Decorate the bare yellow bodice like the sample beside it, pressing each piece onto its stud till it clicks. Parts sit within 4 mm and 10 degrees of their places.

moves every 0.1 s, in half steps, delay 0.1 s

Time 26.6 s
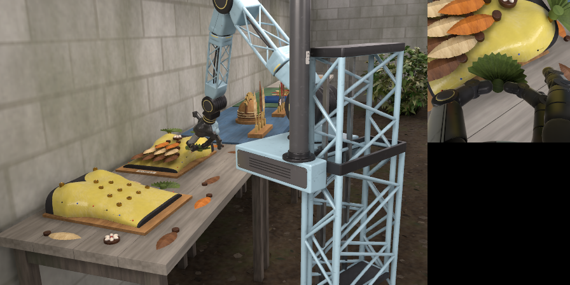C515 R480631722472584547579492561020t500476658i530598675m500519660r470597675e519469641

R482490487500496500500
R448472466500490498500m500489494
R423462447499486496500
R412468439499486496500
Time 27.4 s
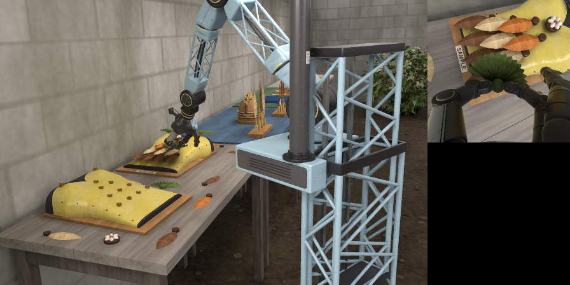C515 R453623704468585541567490573020t500476658i530594676m500519660r470594676e513465627

R409490437500482498500
R410490441500484498500
R410490439499484496500
R409488437499482496500
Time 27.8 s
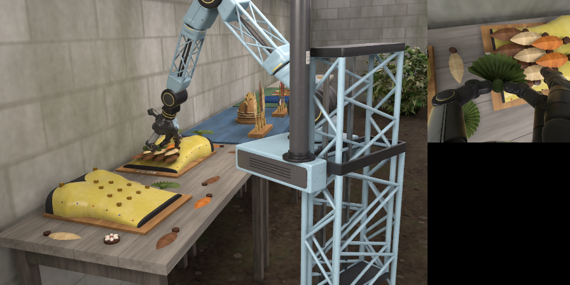C515 R433620691465586537557488581020t500476658i530594676m500519660r470594676e506465618

R410488439500482498500
R410488439500484498500e477512481
R410490439499484496500e477514483
R412490439500484498500
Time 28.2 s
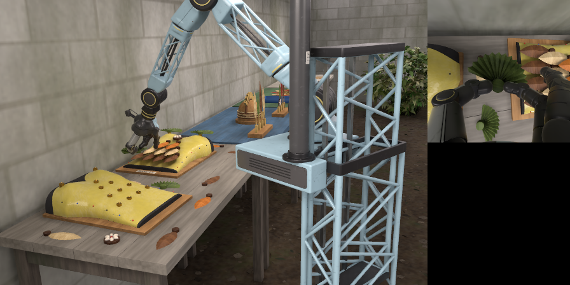C515 R413618678464587532546487588020t500476658i530594676m500519660r470594676e500468612

R412490439500484498500
R410488439500482498500
R410490439500482498500
R410494439501484496500
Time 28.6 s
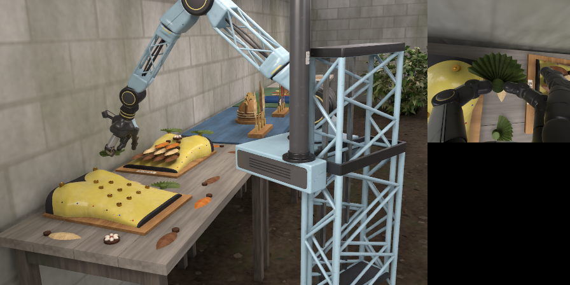C515 R394616665462588527534486593020t500476658i530594676m500519660r470594676e494471608

R409498437502484498500
R409502437500484498500e465536493
R421504448500486498500t500507496i500501500m500487493r500501500e467536499
R437506459502488500500t500508496m500486493e473532498
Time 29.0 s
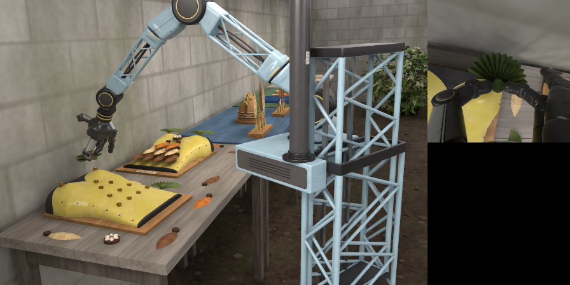C515 R374616651462589523523485596020t500476658i530594676m500519660r470594676e486479604

R461504472502492500500t500509495m500484491e481522497
R484500488500496500500t500508496i500499501m500486492r500499501e494508499
Rt500506497m500489494
hold
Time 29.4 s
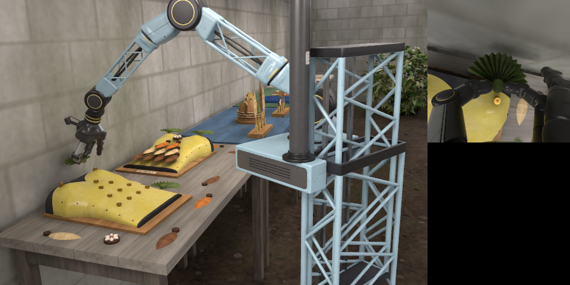C515 R367617646461590522518484597020t500476658i530595676m500519660r470595676e482483604

hold
R532506499500504500500
R560514497500506500500
R558518497500506500500
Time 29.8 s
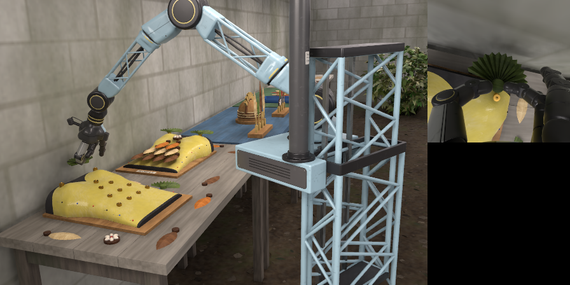C515 R371618646462590523520484597020t500476658i530594677m500519660r470594677e482482603

R538520500500504500500t500507496i500501499m500487493
R520520499
R508514499t500506497m500488494
R502510500
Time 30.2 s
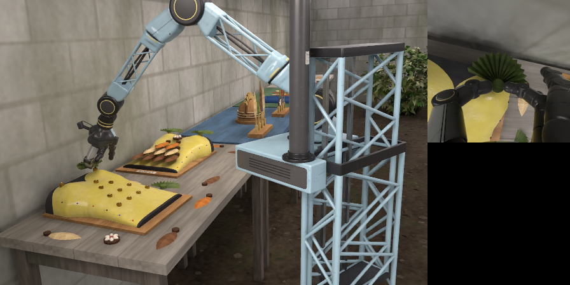C515 R378622646462589524522484596020t500476658i530594676m500519660r470594677e484479601

R498510500
R498508500
hold
R502506502t500508496m500486492r500501499
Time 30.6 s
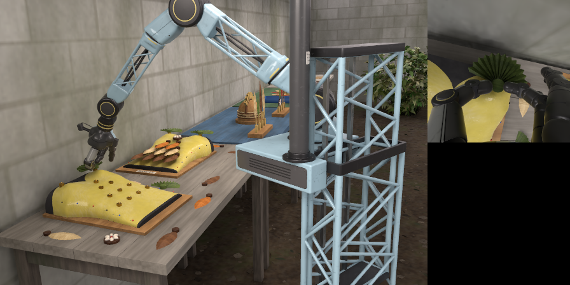C515 R378623646462589524522484596020t500476658i530595676m500519660r470594677e483480601

Rt500509496m500484491
Rt500511495m500482490
Rt500512494m500479488
Rt500514493m500476486
R500508500
R500512500
R500516500m500476485
R500520500
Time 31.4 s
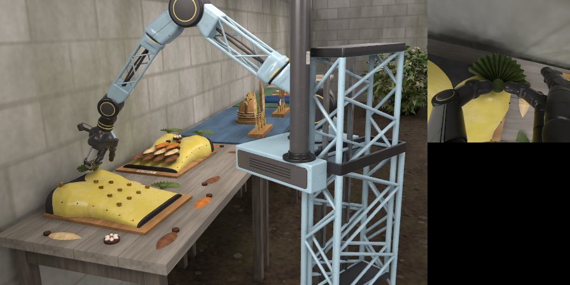C515 R378624646462589524522484596020t500476658i530595676m500519660r470595676e483481601

R502522500t500514492m500476486
R502524500
R502526502
R502524502
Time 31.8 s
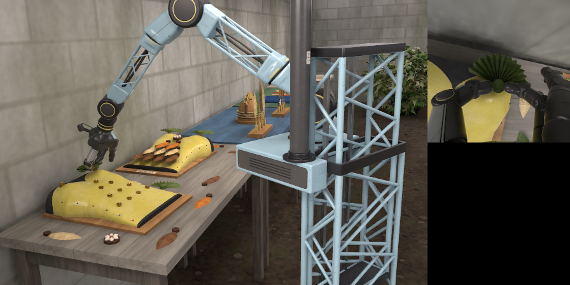C515 R378624646461589524522484596020t500477657i530595676m500520659r470595676e483481600

R502514502
R502504502
R502498500
R502492500
R502492500
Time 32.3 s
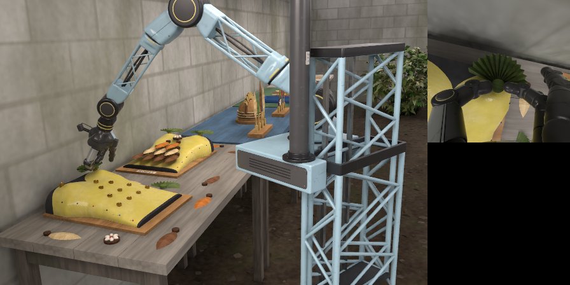C515 R378624646462589524522484596020t500477657i530595676m500519660r470595676e483481600

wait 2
R502496500t500508496m500488493
Rt500500499m500499500
Rt500499500m500501500
hold
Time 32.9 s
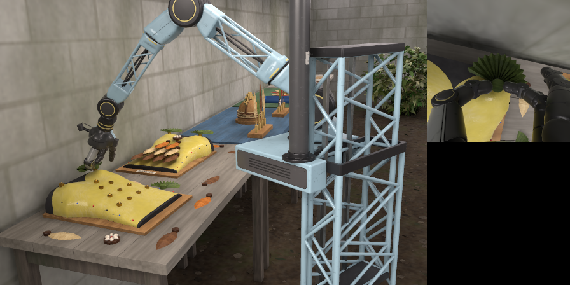C515 R378623646462589524522484596020t500476658i530595676m500519661r470595676e483480600

R502494500t500498500m500502499
R500490500t500497500i500505498m500504500r500505498
R502478500t500495500i500517491m500506500r500517491
R510472502t500494500i500520489m500508500r500520489
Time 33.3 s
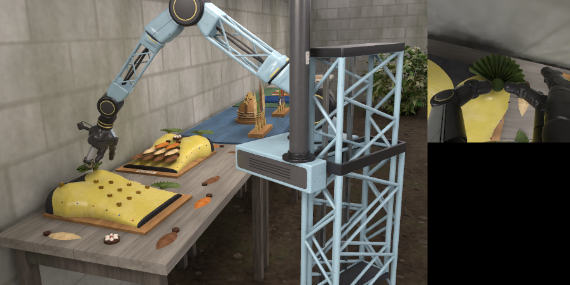C515 R378622646462589524522484596023t500474658i530596676m500521660r470596676e484479600

R539478506500490502500t500496500i500518488r500518488
R573490511500480502500i500514490r500514490
R597504515500474502500i500509492r500509492
R603512514500472502500i500506495r500506495
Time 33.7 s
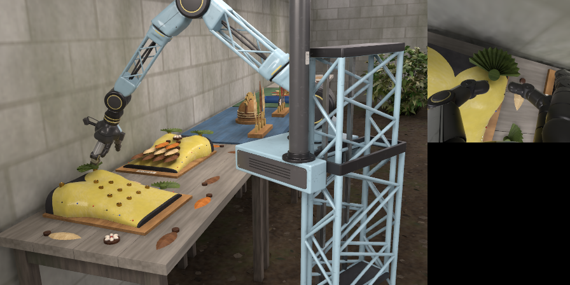C515 R386618647460589521515483597035t500470657i530618662m500528660r470618662e491473604

R595518514498474502500i500503497r500503497
R583516513498476502500
R577516512498478502500i500501499r500501499
R572514509498480502500
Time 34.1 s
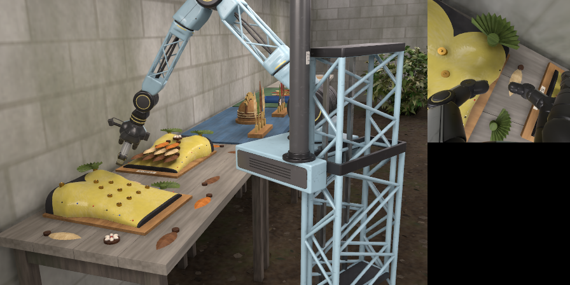C515 R407620649454588513496483599037t500469658i530624657m500529660r470624657e505466619

R568514510498482500500
R566514510498482500500
R566516510498482502500
R568516510498482502500
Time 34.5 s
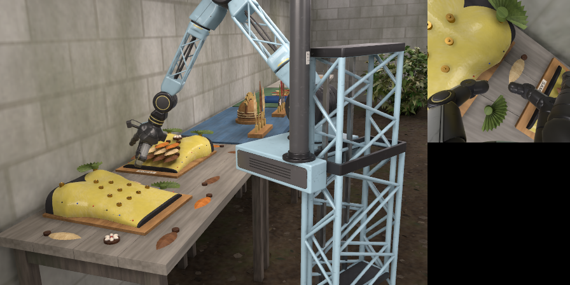C515 R421623651452587506483483597037t500469658i530625657m500529660r470625657e517465633

R568514510498482500500
R568514510498482500500
R566514510498482502500
R566514510498482502500
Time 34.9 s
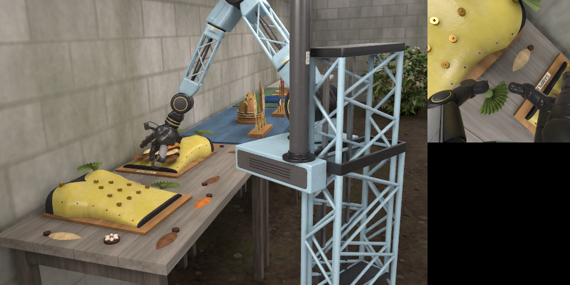C515 R436626652450587500470483594037t500469658i530625657m500529660r470625657e531466646

R566516510498480500500
R568516510498480500500
R568514510498482502500
R566514510498482502500
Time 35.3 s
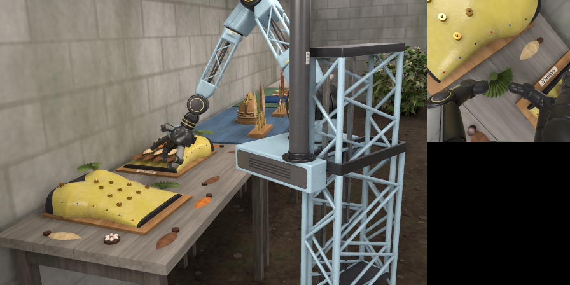C515 R450629654449586492457483589037t500469658i530625657m500529660r470625657e547471660

R568514510498482500500e601542561
R568514510496482503500e604544555
R572514507496480503500e607548548
R580518510496478503500e619554546
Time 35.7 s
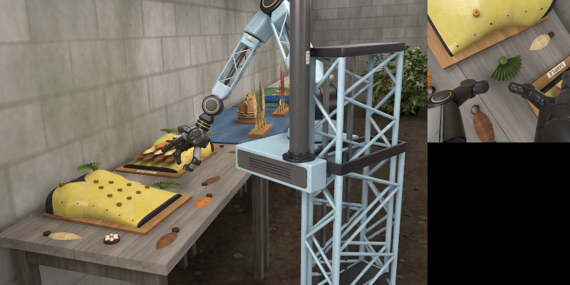C515 R465631656449585485446482582037t500469658i530625657m500529660r470625657e567478671

R585516513496478503500e617552536
R574514509498480500500e599544525
R559512505498482500500e579538516
R537508504498490500500
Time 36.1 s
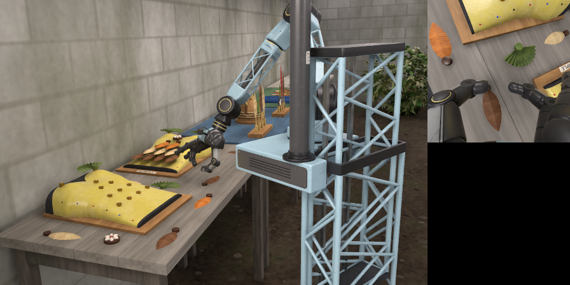C515 R481634658451584476434482573037t500469658i530625657m500529660r470625657e591488679

R514504502
hold
hold
R495530493
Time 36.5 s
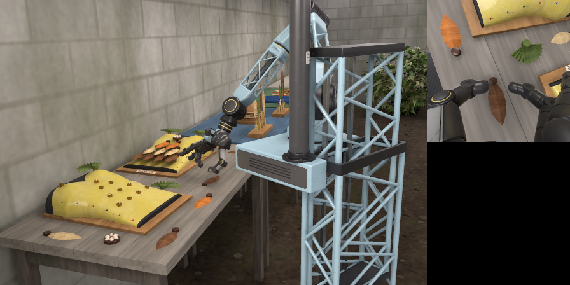C515 R486635658452583474431482570037t500469658i530625657m500529660r470625657e597491680

R490558487
R490562489
R497546496
R502532498
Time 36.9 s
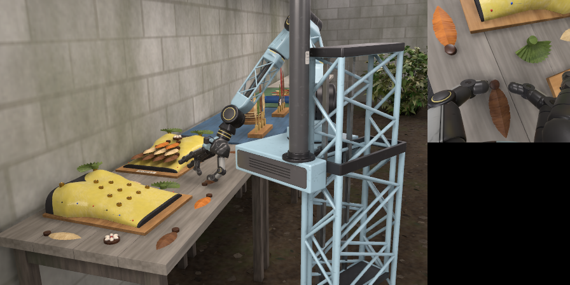C515 R485644656452583473431483570037t500469658i530625657m500529660r470625657e590496684

R500522500
hold
R500502500
R498502500t500500501
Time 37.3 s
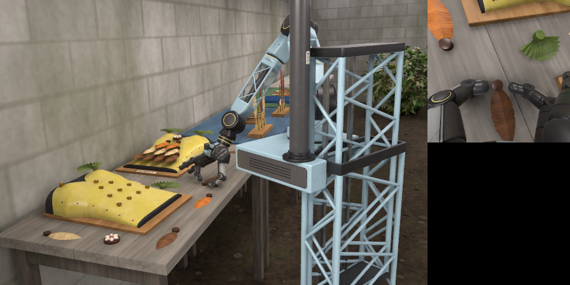C515 R485649656452583473431483570036t500469657i530625657m500529660r470625657e587499686

hold
Rt500501501m500498500
Rt500504501m500495500
Rm500495500
Rt500504501m500495500
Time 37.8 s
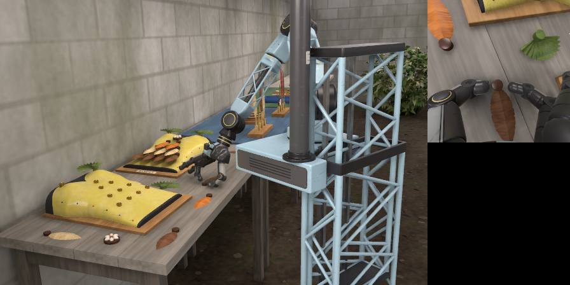C515 R485649656452584473431483570033t500471657i530625657m500527660r470625657e587499686

Rm500495500
Rt500502501m500495500
Rt500503500m500495500
Rt500503500m500495500
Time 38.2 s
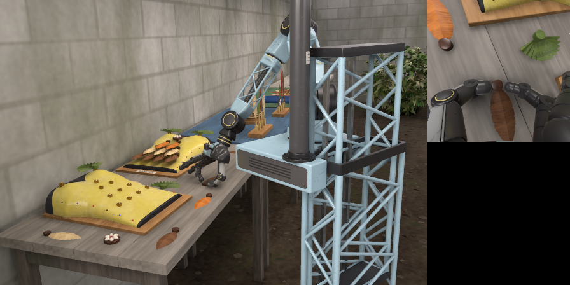C515 R485649656452584473431483570023t500474658i530625657m500521660r470625657e587499686

Rt500504500m500495500
Rt500504500m500495500
Rt500501499i500499501m500496498r500499501
Rt500502498i500496503m500495496r500496503
R500500500i500495504r500495504
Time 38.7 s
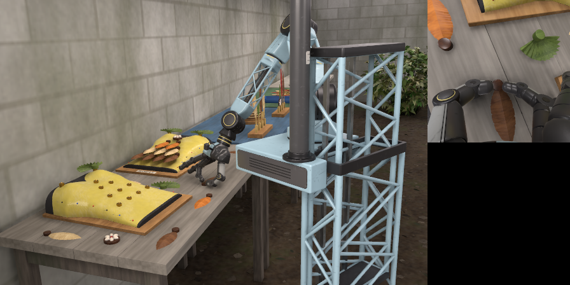C515 R485649656452584473431483570017t500477658i530624657m500517661r470625657e587499686

R500492500t500504499i500495504m500493497r500495504
R498480498t500505499i500496503m500492497r500496503
R488470488500508500500t500505498i500495504r500495504
R478468477500518500500t500506498i500494505m500491496r500494505
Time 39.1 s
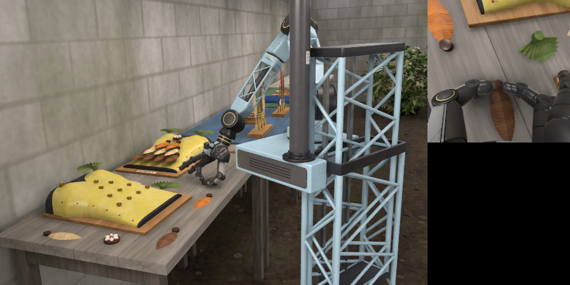C515 R485647656452584473431483570016t500477658i530619661m500516660r470619661e587498685

R466472463500526500500t500506497i500494505m500490495r500493505
R457478456500532500500t500507497i500492505m500489494r500492505
R454482452500536500500i500492505m500488494r500492505e389442450
R452482451502536502500t500508496i500494504m500487493e400456453
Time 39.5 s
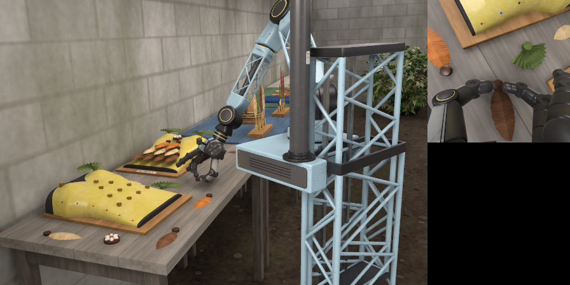C515 R478642649448583482445483582016t500477658i530612667m500516661r470611667e572485677

R456482452502538500500m500486493e408464454
R454482451500538500500t500509496i500499501r500499501e405468448
R454482451500536500500t500509495m500485492e404470442
R454482452502536500500t500510495m500484491
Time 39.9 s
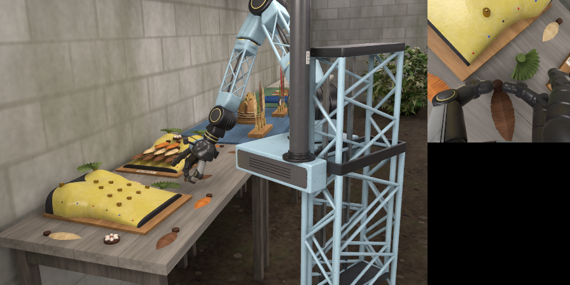C515 R468638639445584498470483594016t500477658i530606671m500516661r470606670e551476667

R454484452500536500500
R454484451500536502500t500511494i500499501m500483490r500499501
R454484451500536502500
R454484451502536500500i500498501m500481489r500497501
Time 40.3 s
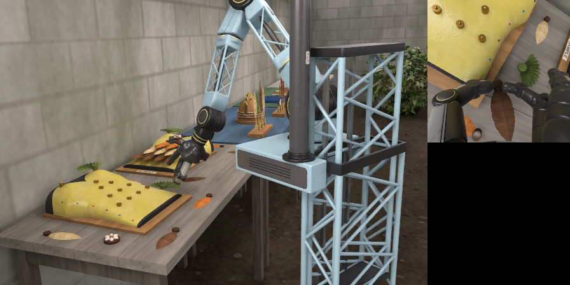C515 R458634630446584512497483599016t500477658i530606671m500516661r470606671e532471653

R452486451502536500500
R452488449500538500500t500513493m500480488r500497501
R454490449500538500500i500497501r500498501
R454490449500536500500i500496502m500479487r500498502
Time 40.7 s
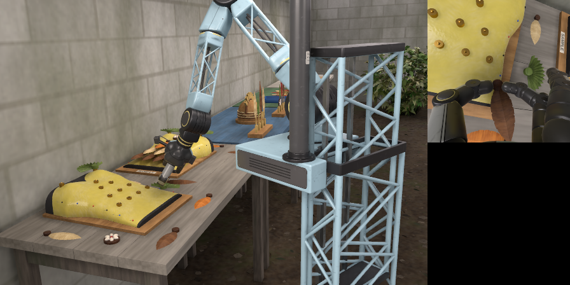C515 R448632620452583527524483595016t500477658i530604672m500516661r470603672e515469637

R454492451500536500500
R454494452500536500500t500514492i500497502m500477486r500497502
R456496452500536500500e448514441
R461496457500532500500t500515491i500497501m500476485r500497501e455514446
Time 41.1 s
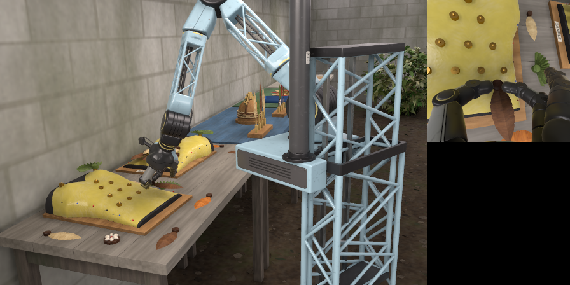C515 R438630609461583539550483585016t500477659i530600674m500516661r470601674e503470624

R476498473500520500500
R493500491t500516491i500497501r500497501
Rt500515491i500498501m500477485r500497501
Rt500512493i500496502m500482489r500496502
